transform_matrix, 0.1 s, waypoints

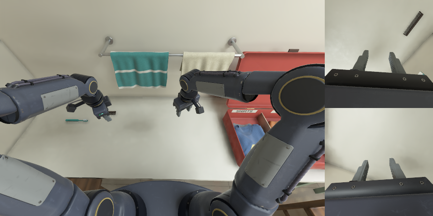R 472 -106 244, 15 0 -99, -50 86 -7, 50. L 441 263 263, 21 0 -98, 88 43 19, 50. Base. Head 0 50. Camera 50 1 777, 64 0 -77, 0 -100 0
right matrix: -0.851 -0.505 0.147 0.472 -0.510 0.860 0.001 -0.106 -0.127 -0.074 -0.989 0.244; gripper: 0.050
left matrix: -0.422 0.883 0.206 0.441 0.902 0.431 0.001 0.263 -0.088 0.187 -0.978 0.263; gripper: 0.050
base: 0.000 0.000 0.000
head: 0.000 0.874

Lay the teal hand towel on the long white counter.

right matrix: -0.856 -0.495 0.148 0.472 -0.500 0.866 0.000 -0.106 -0.128 -0.074 -0.989 0.272
left matrix: -0.421 0.883 0.207 0.441 0.903 0.430 0.001 0.263 -0.088 0.187 -0.978 0.291
head: -0.003 0.872
